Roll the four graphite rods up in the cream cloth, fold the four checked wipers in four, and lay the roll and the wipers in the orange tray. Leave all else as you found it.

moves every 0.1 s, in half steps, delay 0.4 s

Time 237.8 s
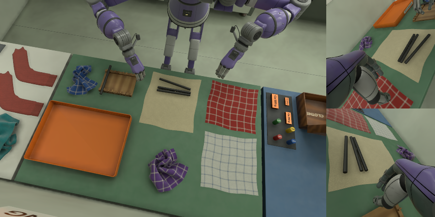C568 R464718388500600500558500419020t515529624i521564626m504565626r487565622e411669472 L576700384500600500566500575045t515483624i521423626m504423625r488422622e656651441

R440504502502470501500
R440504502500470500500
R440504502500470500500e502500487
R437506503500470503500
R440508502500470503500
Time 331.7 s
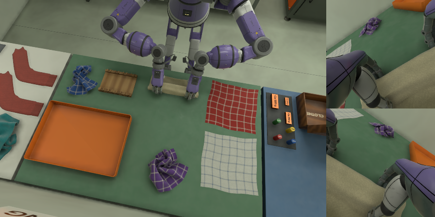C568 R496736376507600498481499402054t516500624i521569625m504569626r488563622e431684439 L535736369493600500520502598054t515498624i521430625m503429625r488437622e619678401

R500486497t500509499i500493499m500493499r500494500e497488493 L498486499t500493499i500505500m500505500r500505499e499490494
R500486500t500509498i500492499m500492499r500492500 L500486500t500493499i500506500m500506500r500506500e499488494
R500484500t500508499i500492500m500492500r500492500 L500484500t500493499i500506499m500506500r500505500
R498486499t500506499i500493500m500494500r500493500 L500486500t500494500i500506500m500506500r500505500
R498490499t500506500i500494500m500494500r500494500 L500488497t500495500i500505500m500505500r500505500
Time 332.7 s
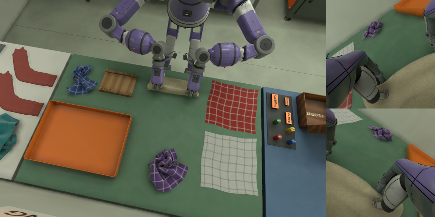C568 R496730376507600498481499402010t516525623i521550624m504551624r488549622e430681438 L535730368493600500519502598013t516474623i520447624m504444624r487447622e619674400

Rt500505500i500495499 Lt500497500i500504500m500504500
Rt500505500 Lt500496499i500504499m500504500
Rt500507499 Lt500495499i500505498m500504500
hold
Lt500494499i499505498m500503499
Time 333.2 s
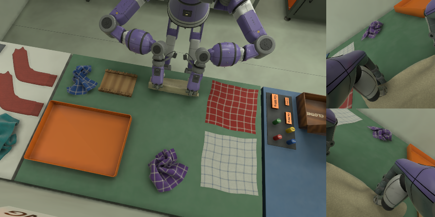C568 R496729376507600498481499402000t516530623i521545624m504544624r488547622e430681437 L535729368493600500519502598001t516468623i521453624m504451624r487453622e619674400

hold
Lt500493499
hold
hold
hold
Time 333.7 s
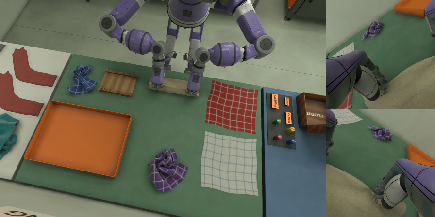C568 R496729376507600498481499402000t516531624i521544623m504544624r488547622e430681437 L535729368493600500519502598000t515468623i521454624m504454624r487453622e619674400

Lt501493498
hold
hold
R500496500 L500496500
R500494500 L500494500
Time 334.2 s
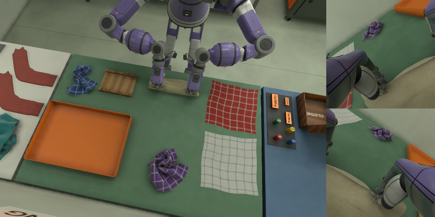C568 R496729376507600498481499402000t516531624i521544623m504544624r488547622e430681437 L535729368493600500519502598000t515467624i521453624m504454624r487453622e619674400

R500490500 L500490500
R500488500 L502490501
R500488500 L502488501
R500488500 L500488500
R500488500 L498488499
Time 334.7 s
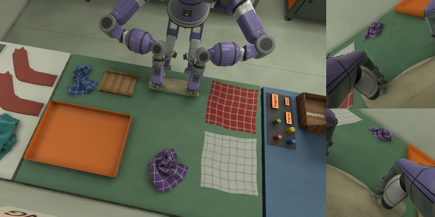C568 R496728376507600498481499402000t516531624i521544623m504544624r488547622e430680437 L535728368493600500519502598000t515467624i521453624m504454624r487453622e619674400

R500490500 L498488499
R500490500 L500488500
R500490500 L500490500
R500492500 L500492500
R500494500 L500494500
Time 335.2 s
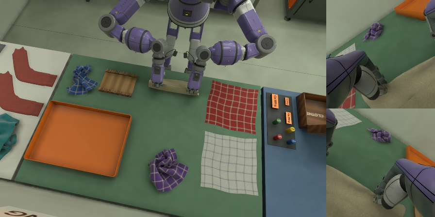C568 R496725376507600498481499402000t516531624i521544623m504544624r488547622e430679437 L535725368493600500519502598000t515467624i521453624m504454624r487453622e620673400

hold
hold
hold
hold
hold
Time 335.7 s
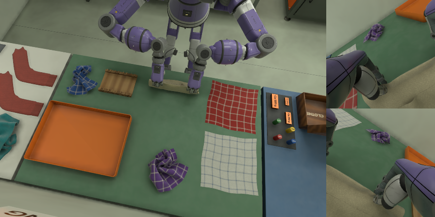C568 R496723376507600498481499402000t516531624i521544623m504544624r488547622e430679436 L535723368493600500519502598000t515467624i521453624m504454624r487453622e620672399

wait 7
R500502500 L500502503
R502504504 L501504506501500498500
R501506508502500501500 L501506508
R502508511503500502500 L500508510502500497500
R502510511 L502510511
R503512510502500501500 L503512510
R501512508 L503512507
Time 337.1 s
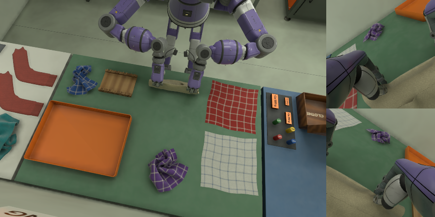C568 R496724377506600498481499402000t516531624i521544623m504544624r488547622e430679437 L535724369493600500519501598000t515467624i521453624m504454624r487453622e620672399

R501512508 L501512508
R501512508 L501512508
R503514507 L501512508
R501514506e499500502 L501514506e498500499
R501514506 L501514506
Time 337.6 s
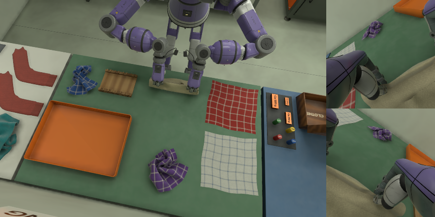C568 R497727379505600499481500402000t516531624i521544623m504544624r488547622e430681437 L536727372494600501519500598000t515467624i521453624m504454624r487453622e620674400

R499510504 L500510503
R500510503 L500510503
hold
hold
hold
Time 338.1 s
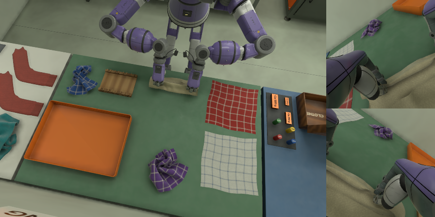C568 R497730381505600499481500402000t516531624i521544623m504544624r488547622e430681438 L536730373494600501519500598000t515467624i521453624m504454624r487453622e620675400

hold
Rt500506498i500499499m500502500r500502500 Lt501494499i500503499m500500499r500498500
Rt500503499i500508502m500510501r499508500 Lt500498500i500495501m500492501r500492500
Rt499500500i500517502m500517501r500511500 Lt500502500i500486501m500485501r500488500
Rt499499501i500519503m500514501r500514500 Lt500504500i500484501m500488500r500486500
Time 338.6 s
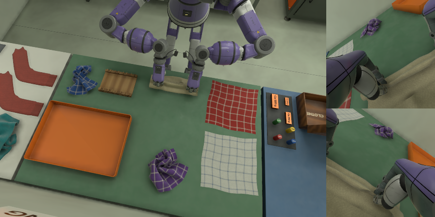C568 R497731381505600499481500402000t516531624i521544623m504544624r488547622e430682438 L536731373494600501519500598000t515467624i521453624m504454624r487453622e620675400

Ri500515501m500511501r500511500 Lt500505501i500486501m500489501r500489500
Ri500507499 Li500494500
Ri500502499m500503500
Lm500499500
hold
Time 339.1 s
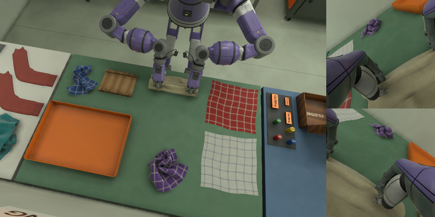C568 R497731381505600499481500402018t515530625i521563626m504563625r487564622e430682438 L536731373494600501519500598019t515470624i521436626m504438625r487437622e620675400

hold
hold
hold
hold
hold
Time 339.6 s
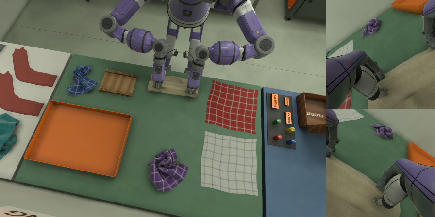C568 R497731381505600499481500402020t515529625i521564625m504564625r487565622e430682438 L536731373494600501519500598021t515471625i521436625m504436626r487435622e620675400

hold
R499496502 L502494501
R498488503 L503488502
R495480504500500503500 L503482502500500497500
R495478504 L503478502
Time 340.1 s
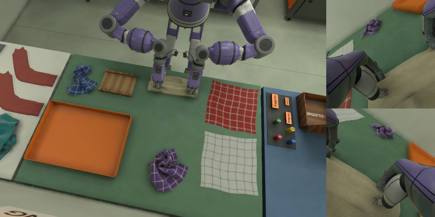C568 R497731381505600499481500402020t515529625i521564625m504564625r487565622e430682438 L536731373494600501519500598021t515471625i521436625m504436626r487435622e620675400

R497476505 L503476502
R497476505 L506476502
R498478503 L504478501500500497500
R499486502500500503500 L503484502
R497492500
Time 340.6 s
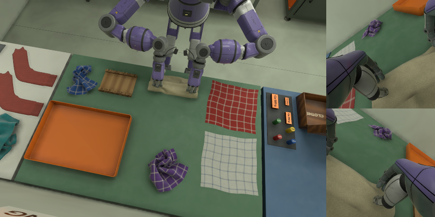C568 R496726382504600500481500402020t515529625i521564625m504564625r487565622e429680438 L537726374496600501519500598021t515471625i521436625m504436626r487435622e620673400

R500498500500500500500
hold
hold
Rt500498500i500502500m500502500r500502500 L498500499t500502500i500498500m500498500r500498500
R501502498t500492500i500508500m500508500r500507500 L500502497t500507500i500492500m500492500r500492500
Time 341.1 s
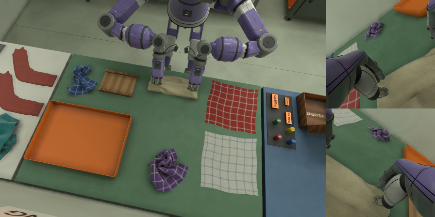C568 R496723382503600499481500402020t515529625i521564625m504564625r487565622e429678437 L538723374497600501519500598021t515471625i521436625m504436626r487435622e621672400

R500504497t500487500i500513500m500513500r501511500 L500504497t500513500i500487500m500487500r500487500
R501506496t500484500i500516500m500516500r501512500 L500504497t500516500i500484500m500485500r500485500
R501506496t500483500i500517500m500517500r500514500 L498506496t500518500i500483500m500483500r500483500
R501506496t500482500i500517500m500517500r500516500 L496506495t500518500i500483500m500482500r500483500
R501506496502500501500t500483500i500516500m500516500r500519500 L498508496t500517500i500484500m500483500r500484500
R501508496i500511500r500514499 L498506496502500501500r500489500
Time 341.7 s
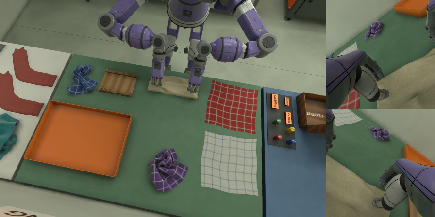C568 R496723381503600499481500402044t515517625i521577625m504577625r488576622e429679437 L538724374497600501519500598045t515483625i521423625m504423626r487423622e620672400

R501508496 L498506496t500505499
R501508496501500498500 L498506496
R501506496m500501500r500501500 L500508497
R501506498 L500508497
R501506498 L498506499
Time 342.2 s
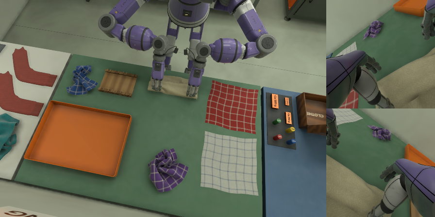C568 R496725380503600500481501402088t514495625i521599626m504598626r488598622e430679437 L537725372496600501519499598089t515505625i521402626m504402626r487402622e620673400

R500508497 L498506499501500498500
R500506497 L498508499
R501506498 L500508497
R500506500 L501508498
R500508500 L500508500
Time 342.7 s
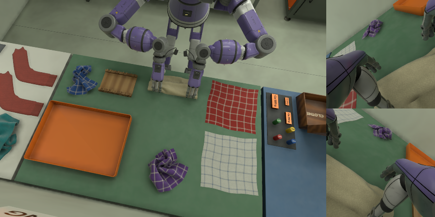C568 R496727380504600501481501402089t514495625i521599626m504599625r488600621e430680437 L537727372496600501519499598089t515505624i521401626m504401626r487401622e619674400

R500508500 L500508500
R500506500 L500506500
R500506500 L500506500
R500508500e501496498 L500506500
R500510500 L500510500
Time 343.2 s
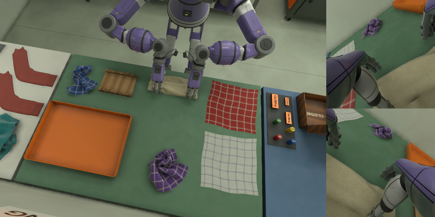C568 R496729379504600501481501402089t514495625i521599626m504599625r488600621e431681437 L537729372497600502519499598089t515505624i521401626m504401626r487401622e619675400

R500512500 L500512500
R500516500 L500516500e498502499
R500518500 L500516500e498502499
R500518500 L500518500e499504502
R500516500 L500516500
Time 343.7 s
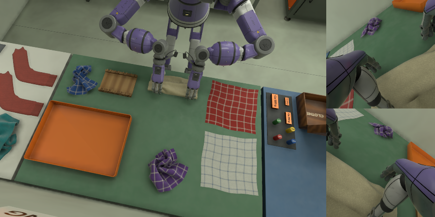C568 R496731379504600501481501402089t514495625i521599626m504599625r488600621e431681437 L537731372497600502519499598089t515505624i521401626m504401626r487401622e619676400

R500512500 L500512500
R500510500 L500510500
hold
R500502500 L500502500
hold
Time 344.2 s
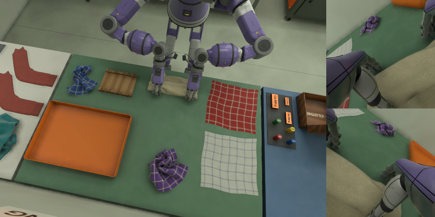C568 R496735379504600501481501402089t514495625i521599626m504599625r488600621e431683438 L537735372497600502519499598089t515506624i521401626m504401626r487401622e619676401

Lt500499501
hold
hold
R500502500 L500502500t500499500
R500504500 L500504500
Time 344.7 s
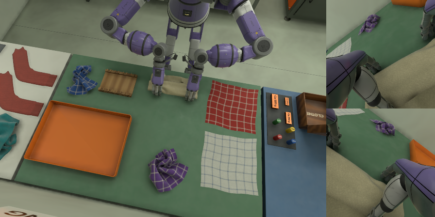C568 R496736379504600501481501402089t515495625i521599626m504599625r488600621e431683438 L537736372497600502519499598090t515506624i521401626m504401626r487401622e618677401

R500506500 L498506499
R500506500 L498506499
R500506500 Lt500499500
Rt501500499
R500506500
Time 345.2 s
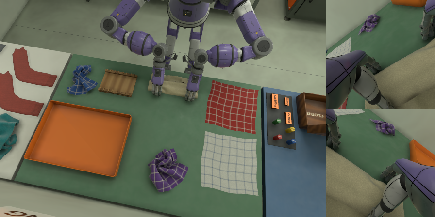C568 R496736379504600501481501402089t515495625i521599626m504599625r488600621e431684438 L537737372497600502519499598090t515506624i521401626m504402626r487401622e618677401

Lm501499500
Lt500498500
hold
hold
Rt500506501i500497500m500496501r500496500 Lt500495500i500503500m500503500r500502500
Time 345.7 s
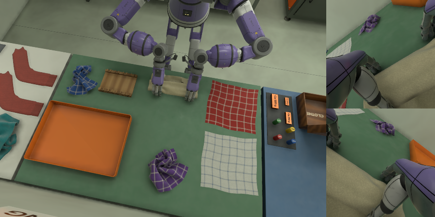C568 R496737379503600500481500402089t515495624i521599626m504599625r488600621e431684439 L537737371497600501519499598090t515506624i521401626m504402625r487401622e618677401

Rt500508501i500495500m500495500r500494500 Lt500493500i500504500m500505500r500504500
Li500504500
Rt500505500i500496500m500495500r500494500 Lt500493500i500504500m500505500r500504500
Rt500504500i500496500m500494501r500494500 Lt500493500i500504499m500506500r500504500
Rt499504500i500496500r500495500 Lt500493501i500504500r500504500
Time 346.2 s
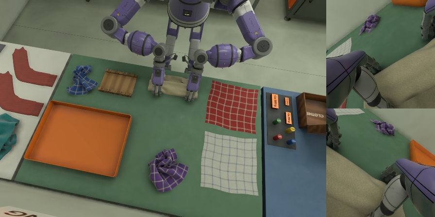C568 R496737379503600500481500402086t515497624i521597626m504598625r488597621e431684439 L537737371497600501519499598085t515503624i521403626m504402625r487402622e618677401

Rt499505500i500496500m500494501r500495500 Lt500494500i500505500m500506500r500504500
Ri500496500r500495500 L502506501t500495500i500506500m500505500r500504500
Rt500504500i500496500m500495500r500495500 Lm500505501r500504500
Rt500504500i500496500m500495500r500495500 Lt500495500i500505500m500505501r500504500
Rt500504500i500496500m500495500r500495500 Li500506500r500504500
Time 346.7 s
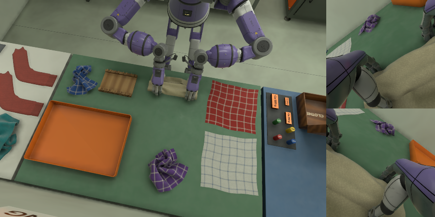C568 R496737379503600500481500402074t515503624i521590626m504595625r488589621e431684439 L537737371497600501519499598071t515494624i521409625m504408625r487408622e618677401

Rt500505500i500496500m500495500r500495500 L500506503t500495500i500506500m500505500r500505500
Ri500495500m500495501r500495500 Li500505500m500505500r500505500
Rt500505500i500495500m500495501r500495500 Lt500496500i500505500m500505500r500505500
Rt500505500i500495500m500495501r500495500 Lt500496500i500505500m500505500r500505500
Ri500495500m500495500r500495500 Lt500495500m500505500r500505500
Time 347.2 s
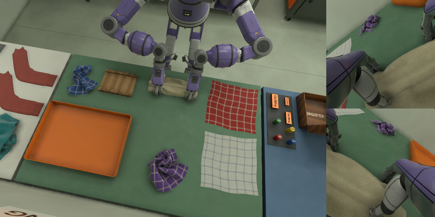C568 R496737379503600500481500402065t515508624i521583626m504591625r488580621e431684439 L537737371497600501519500598059t515489624i521418625m504413625r487415622e618677401

Rt500505500i500495500m500495500r500495500 L499504502i500505500m500505500r500505500
R500504503i500495500m500495500r500495500 Lt501500500m500505500r500505500
Rt500501500i500495500m500495500r500495500 Lm500505500r500506500
R502506501i500499500m500495500r500495500 Lt500499500i500505500m500505500r500506500
Rt500501500m500495500r500495500 L502506501t500499500i500505500m500505500r500506500
